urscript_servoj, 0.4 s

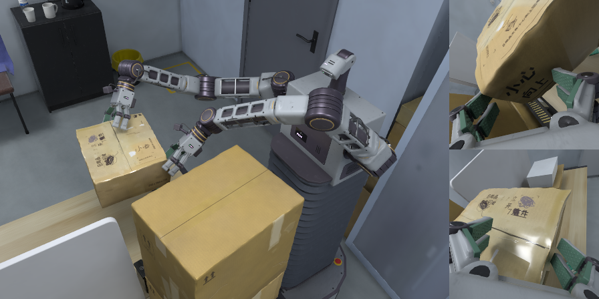R joints 67 47 -28 74 -101 81 18, 767 -380 507, 59 46 -66, 9 -85 -52, 112. L joints 140 -10 -131 88 -92 46 66, 661 -149 454, 79 -6 -61, -38 -82 -42, 107. Torso joints 400. Camera 1049 777 1468, -41 -60 -68, -84 54 3
servoj([1.1650, 0.8118, -0.4896, 1.2877, -1.7579, 1.4110, 0.3176]) # right
rq_move(0) # right
servoj([2.4440, -0.1731, -2.2849, 1.5370, -1.6099, 0.8063, 1.1478]) # left
rq_move(11) # left
set_torso([0.400])

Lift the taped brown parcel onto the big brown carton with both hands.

servoj([1.1571, 0.8024, -0.4849, 1.3130, -1.7316, 1.4030, 0.3880]) # right
servoj([2.4329, -0.2101, -2.2809, 1.4948, -1.5984, 0.8216, 1.0920]) # left
rq_move(27) # left
set_torso([0.409])
